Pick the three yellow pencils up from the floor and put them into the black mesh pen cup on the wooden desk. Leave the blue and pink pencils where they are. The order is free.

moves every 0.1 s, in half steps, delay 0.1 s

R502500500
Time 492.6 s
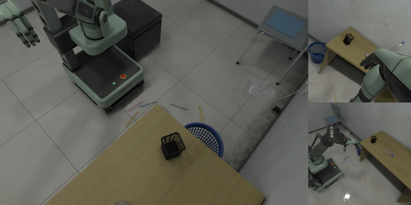C561 R397622381500600500573500431096t515488623i521606624m504606625r487607622e380590413

Rm500498500
Ri498500500m500481499r500489501
Ri496500500m500456485r500458494
Ri495500500m502444462r502436467
Rm502457456r503448447
Ri498500500m502481468r502476456
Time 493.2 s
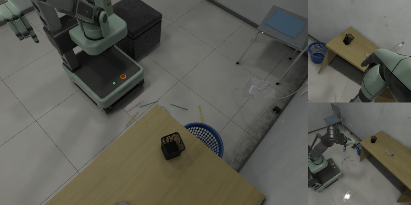C561 R397622381500600500573500431073t515488623i516605624m505548592r489544592e380590413

Rm501495486r501496478
Rm500499493r500499493
Ri499500500m500500495r500500495
R502510494500502500500t500503501i500497501
R504530484500504500500t500507502i500493502m500500497r500500497
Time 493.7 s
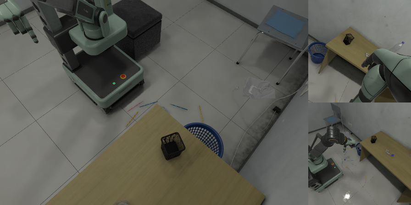C561 R397622381500600500573500431072t515488623i515605624m506544575r490540568e380590413

R505560472502508500500t500503501i500498501m500500499r500500499
R507588458502512500500t500506502i500494502
R507614448502516500500t500513502i500487502m500500498r500501498
R509628442502518500500t500503500i500497500m500500501r500501500
R509638440500518500500t500501499i500499499r500500501
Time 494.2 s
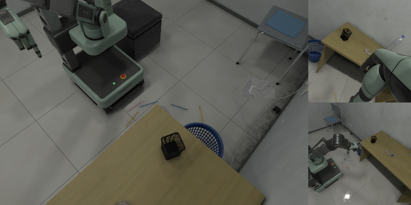C561 R398636374500600501568500426054t515499626i515592627m506544573r490540565e381601410

R509640440500518500500t500498498
R509642438500518502500t500502499i500498499
R511642438500518502500t500504500i500496500
R511642438502520502500t500505499i500495499
R509642440502520500500t500506498i500495499
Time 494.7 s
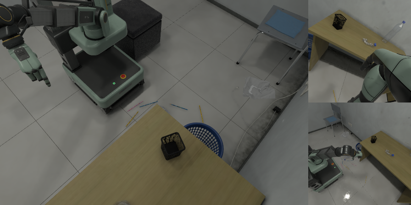C561 R399664362500600502558501419052t515501624i515592625m506544574r490540566e384625402

R509642440500520500500t500514500i500487500m500500498r500500498
R509642440500518502500t499500500i500499497m501500500r500500499
R509642440500518502500t500501496i500498492m501500500
R511642440500518502500t500499492i500502491m500500501r500500501
R511642440500520502500t500505487i500497491
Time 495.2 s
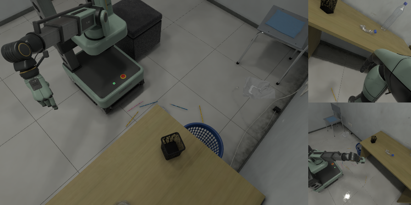C561 R401692350500600503547503412041t515508622i516584620m507544574r490540565e388649394

R509642442500520502500t500504491i500496492
R509642442500520502500t500505492i500495493
R509644442500518502500t501506494i501496494
R509644442500518502500i501496497
R509644442500518502500i501496499
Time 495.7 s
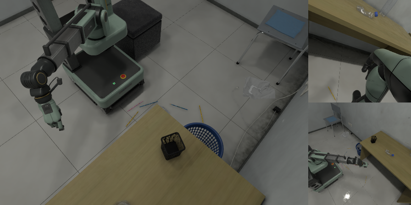C561 R402720339500600504535504407029t516516608i516578608m506544574r490540566e392672386

R509644444498518502500t500505499i500495500
R511644444498518502500i500495500
R509644446498518502500t501508500i500495500
R509644446498518502500t501508500i500495500
R509644446498518502500i500495500
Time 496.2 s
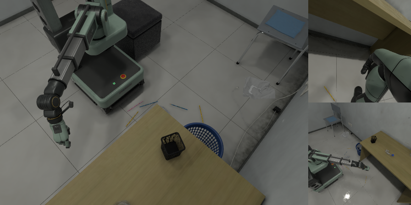C561 R404749328499600504524504403018t517524606i517571608m506544574r490540566e396696377

R509644448498518502500i501495500
R507644448498518502500t500499499i501494498m500500499r500500499
R507644450498518500500t500496500i500499500m500500501r501500500
R507646452498518500500t500499500i500500501m500500501r501500500
R509646452498518500500t500502500i500498500m500500501r501500500
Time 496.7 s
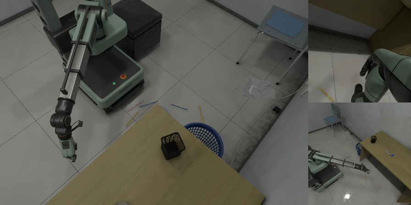C561 R405780316499600503510503401013t517526606i518565607m506543575r491540566e401726366

R507648454498518502500t501510497i502490496m500500497r499500497
R507648456498518502500t501502500i499500500m500500499r499500500
R505648460496516500500t500499501i499503501
R505650464496516500500
R503646470496516500500m500500501
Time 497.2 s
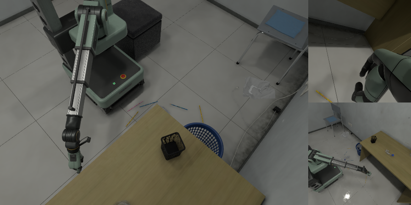C561 R406810308499600502499502400009t517529606i518564608m506543574r490540566e404751358

R503642476496514500500
R504624484498512500500
R502600492498510500500
R502568496
hold
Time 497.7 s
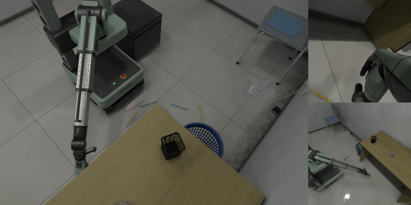C561 R407833304500600501490501400010t517529607i517565608m506543574r490540566e407773355

hold
R500504500
hold
hold
hold
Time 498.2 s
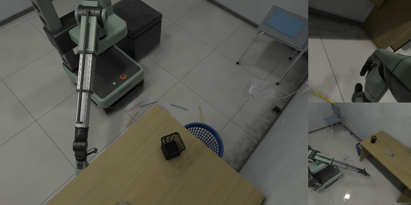C561 R407835304500600500490500401010t517529607i517565608m506543574r490540566e407775355

R500500500
R500508500e498510500
R500520500e498524502
R500534500e498538502
R500546500e500548500
R500558500e500560500
R500570500e500570500
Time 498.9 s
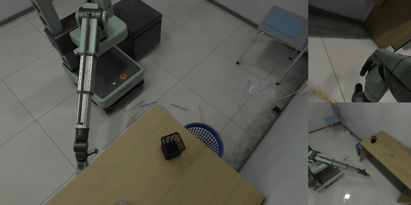C561 R407841304500600500490500401010t517529607i517565608m506543574r490540566e407782355

R500572500e500572500
R502564500e500566500
R502558500e500560500
R502560500e500562500
R500560500e498562500
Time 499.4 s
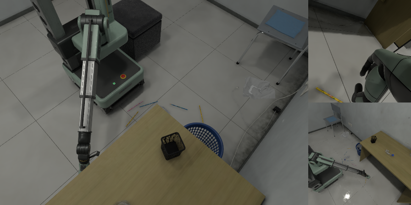C561 R407853304500600500490500401010t517529607i517565608m506543574r490540566e407792355

R500562500e500564500
R500560500e500564502
R500562500e500566502
R500562500e500564500
R500564500e500566500
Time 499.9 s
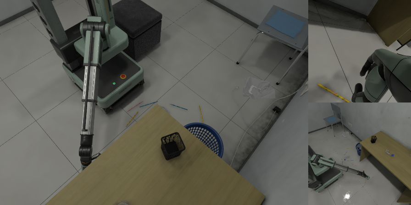C561 R407865304500600500490500401010t517529607i517565608m506543574r490540566e407804355

R500560500e498564502
R500560500e500562500
R500560500e500562500
R500562500e500564500
R500562500e500564500
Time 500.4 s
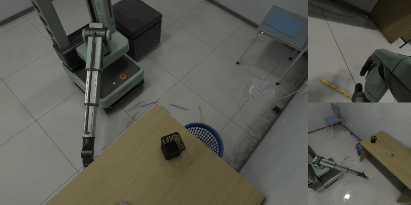C561 R407879304500600500490500401010t517529607i517565608m506543574r490540566e407819355

R500556500e500558500
R500548500e498550500
R500534500e500536500
R500520500
hold
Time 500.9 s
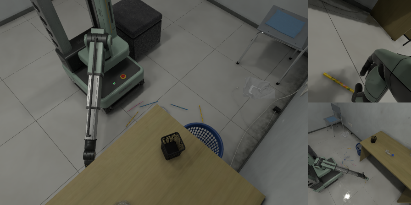C561 R407889304500600500490500401010t517529607i517565608m506543574r490540566e407828355

hold
R500502500
hold
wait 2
R492516502
R482532504500500498500
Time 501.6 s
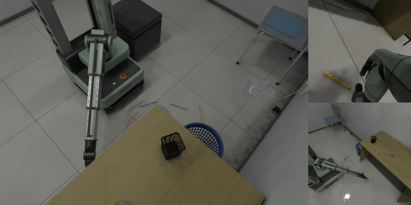C561 R407889304500600500490500401010t517529607i517565608m506543574r490540566e407829355

R472552505
R466562505
R472560503498500500500
R480552502
R490544502
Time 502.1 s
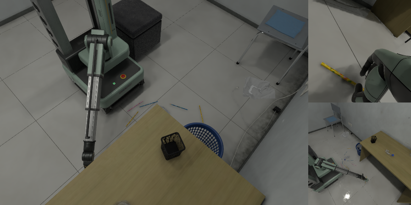C561 R402900305501600500490500401010t517529607i517565608m506543574r490540566e402839355

R496538500
R498526500
hold
hold
hold
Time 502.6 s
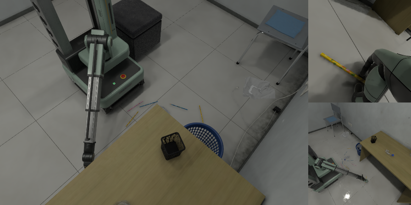C561 R401905305500600500490500401010t517529607i518565607m506543574r490540566e401843355

R500506502
R500508500
hold
R500508500
hold
Rt501500500i500501501
hold
Rt501500501i500501502
hold
R500504502
Rt500502501i499499502
R500504502t500505500i500496501
hold
Ri501495500
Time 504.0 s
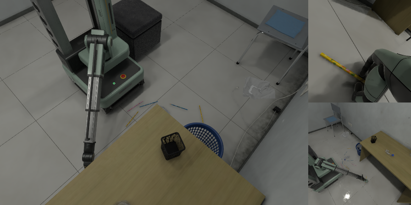C561 R401905305500600499490499401007t518532606i518563608m506543574r490540566e401844355

Rt500502500i501495500
R502504502
Rt500502500i500496500
Rt500502500i500496501
Rt500502500i500496501
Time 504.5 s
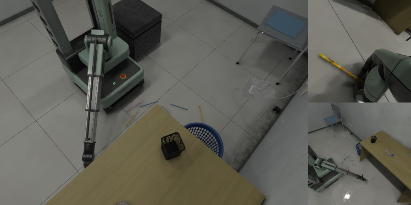C561 R401906305500600499490499401000t518536606i519557607m506543574r490540566e401844356

Rt500502500i500496501
R500504502t500503500i501495500
Rt500500499i500499499
Rt500501498i500498498m500500497r500500498
Rr500500497
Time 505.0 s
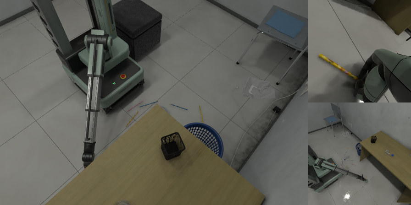C561 R401906305500600499490499401000t518536606i519555607m506543574r490540566e401844355

Rt500503499i500497500m500500497
Rm500500497r500500497
Rm500500497r500500497
Rm500500497
Rm500500497r500501498
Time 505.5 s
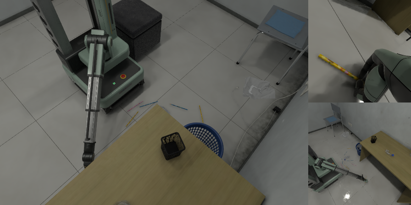C561 R401905305500600499490499401000t517537606i519554608m507544568r490540561e401843356

Rm500501498
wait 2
R500496500
R500488500
R500480500
R500474500
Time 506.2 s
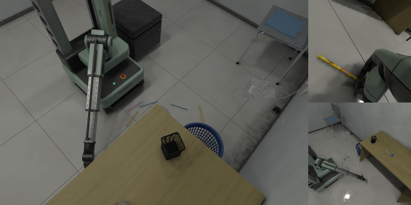C561 R401904305500600499490500401000t517537606i519554608m507544567r490541560e401842355

R500468500t501503499i501497498r500501499
R500462500
R500456500
R500456500
R500468500
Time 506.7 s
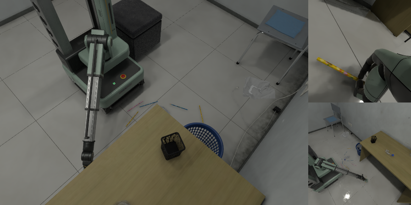C561 R401898305500600500490500401000t518537606i519554608m507544567r490542559e401838356

R500482500
hold
hold
hold
R502478502498498502500
R504454504498494504500
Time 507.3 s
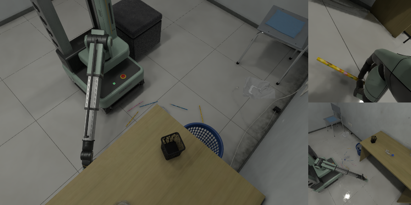C561 R401895305500600500490500401000t518537606i519554608m507544567r490542559e401834356

R508418508494488508500
R512392510494484512500
R520372518492480514500
R524360521490478516500
R531356527490478516500
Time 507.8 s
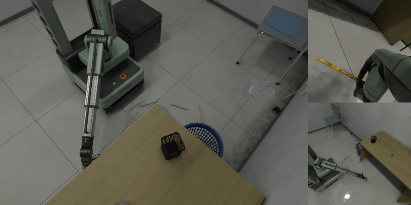C561 R403878307494600496499496400000t518537606i519554608m507544567r490542559e404817361

R535354531490478516500
R541356533490478516500
R543356537490476516500
R543358539490476516500
R545360541488476514500
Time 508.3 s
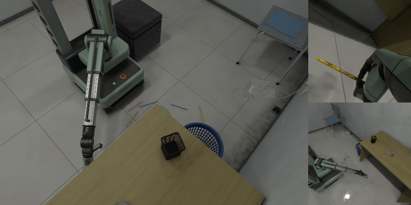C561 R409849313484598487515490402000t518537606i519554608m507544567r490542559e411794371

R547360543488476514500
R547362545488478514500
R549362545490478516500
R551362545490478516500
R551364547488478516500
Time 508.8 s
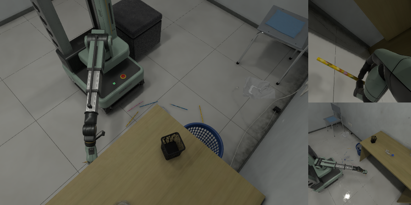C561 R417825320478595478530485406000t518537606i519554608m507544567r490542559e416777381

R551364547488476514500
R551364547488476514500
R551364547488476514500
R553366547488478514500
R553366549488478514500
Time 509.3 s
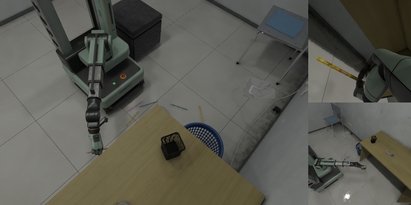C561 R428795329472590466548482414000t518537606i519554608m507544567r490542559e424752395

R551366549488478514500
R553366549486478516500
R553366547486478516500
R555366547486476516500
R555366545486476514500
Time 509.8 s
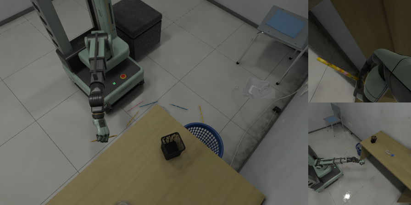C561 R438768338468583454562481424000t518537606i519554608m507544567r490542559e431733406

R557368545486476514500
R559368545486476514500
R561368543486476516500
R563368541486476516500
R567370537486476516500
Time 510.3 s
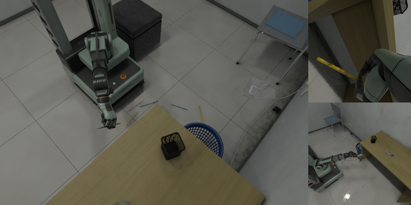C561 R450742347469575441575482437000t518537606i519554608m507544567r490542559e438715415

R569372535486476516500
R571372531484476516500
R573372528484476516500
R575372524484476516500
R578372520486476518500
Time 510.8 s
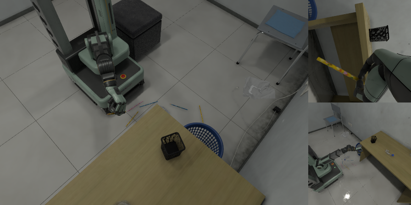C561 R464717353471565430586486451000t518537606i519554608m507544567r490542559e447696420

R580374514486476518500
R584376508486476518500
R586378502486476518500
R590380496486476518500
R592382488486476520500
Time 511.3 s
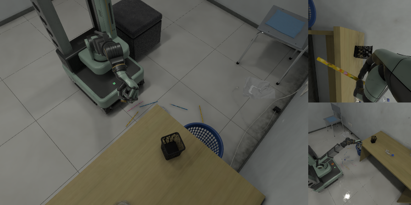C561 R478694355475556421593492465000t518537606i519554608m507544567r490542559e456680420

R592382480486476520500
R589386470486478522500
R585392460488480520500
R577402454488482520500
R563420455490484516500
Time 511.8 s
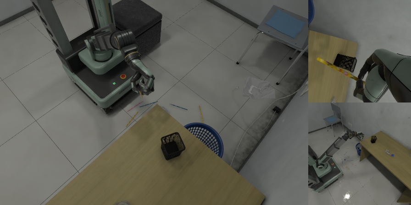C561 R496671350481545413598504480000t518537606i519554608m507544567r490542559e469660414

R545440459490488514500
R525462471
hold
R506492494
R502498498
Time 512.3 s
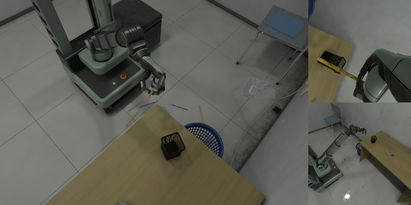C561 R505659343483539409598512487000t518537606i519554608m507544567r490542559e476650407

hold
hold
R510500484498500498500
R521500466494500496500
R537500439490500494500
R550498417484500492500
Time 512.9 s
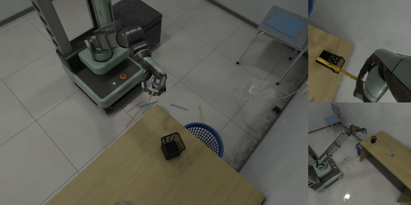C561 R507659340484537409599511487000t518537606i519554608m507544567r490542559e479651403

R562498401480500492500
R570498388478500490500
R574500384478498490500
R572502384478498488500
R562512397482498488500
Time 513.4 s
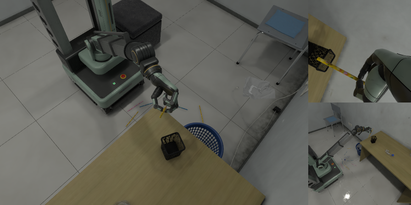C561 R519659320486526405599503486000t518537606i519554608m507544567r490542559e489656386

R550528413488500490500
R531548441498500490500
R515564466508500492500
R504576482514500492500
R500580490518500492500
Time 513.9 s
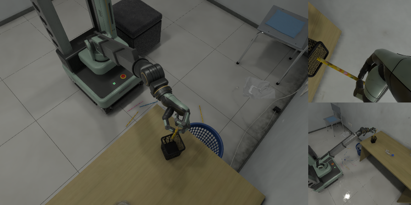C561 R527665306487523403599496486000t518537606i519554608m507544567r490542559e494663376

R498584492518500492500
R496582492520500492500
R496572494518500494500
R498562494514500494500
R500540496510500496500
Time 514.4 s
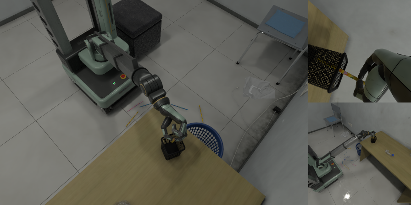C561 R526682305489536407599492485000t518537606i519554608m507544567r490542559e493675373

R500522498t500502500
Rt500501500i500499499
R500502500t500499500i500501500
hold
Rt500499500i500501500
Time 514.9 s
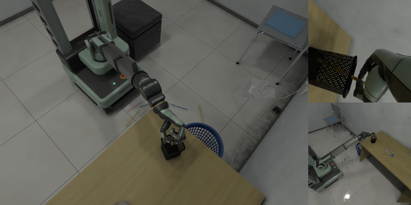C561 R526686304490539408599491485000t518536606i519555608m507544567r490542559e493677373

Rt500497500i499504500m500500502r500499502
Rt500493501i499508500m500499505r500499504
Rt499490500i498510500m500499505r500499505
Rt500493500i499508500m500499505r500499505
Rt500497500
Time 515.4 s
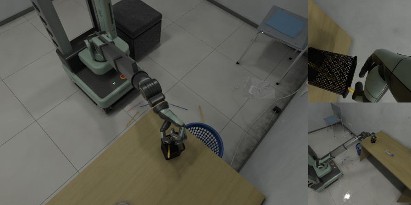C561 R526686304490539408599491485010t517528607i518564608m507543571r490541563e493677373

hold
Rr500500501
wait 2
R502492518502500500500m500500501
R509486540506498500500t500501500i500499500
R522488572512498500500
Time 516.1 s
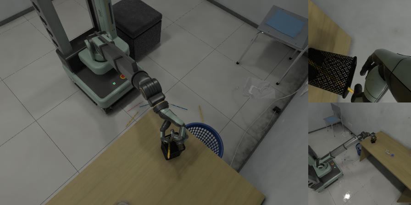C561 R526686305490539409599491485012t518527607i518567608m507543574r490540566e493677373

R536498593518496500500t500502500
R550520609520494500500t500502499i500497499m500501499
R560540613522494502500t500501500i500499500m500501500
R566558613520494502500
R568570607520494502500
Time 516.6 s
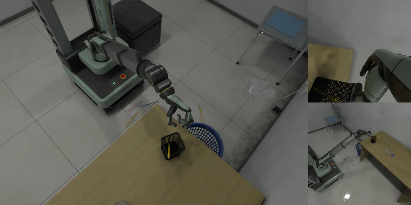C561 R535689324492549413599493487010t518529606i518564608m507544574r490540566e497674386

R568582603520492502500
R566588597520492502500
R566594593518492502500
R564596589518494500500
R564600587518494500500
